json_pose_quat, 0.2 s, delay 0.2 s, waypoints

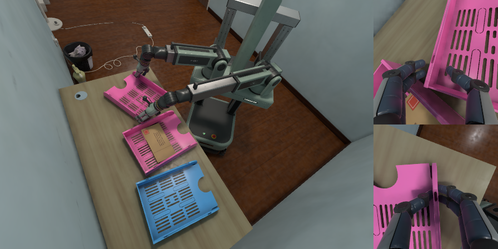R 230 -634 43, -11 -32 -94, -93 36 -1, 3, tips 0 -10 145, 12 10 146, -12 10 146. L 535 -502 53, 15 -64 -76, -95 13 -29, 40, tips 0 29 145, 12 -28 146, -12 -28 146. Camera 1017 -233 894, -52 0 -85, -25 96 15
{"right": {"position": [0.230, -0.634, 0.043], "rotation": [0.138, 0.557, -0.813, 0.100], "gripper": 0.003, "thumb": [0.000, -0.010, 0.145], "index": [0.012, 0.010, 0.146], "middle": [-0.012, 0.010, 0.146]}, "left": {"position": [0.535, -0.502, 0.053], "rotation": [0.148, 0.579, -0.737, 0.314], "gripper": 0.040, "thumb": [0.000, 0.029, 0.145], "index": [0.012, -0.028, 0.146], "middle": [-0.012, -0.028, 0.146]}}

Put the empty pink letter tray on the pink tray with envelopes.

{"right": {"position": [0.230, -0.633, 0.043], "rotation": [0.138, 0.554, -0.815, 0.099], "gripper": 0.000, "thumb": [0.000, 0.013, 0.131], "index": [0.012, -0.007, 0.138], "middle": [-0.012, -0.008, 0.137]}, "left": {"position": [0.533, -0.507, 0.040], "index": [0.012, -0.029, 0.147]}}
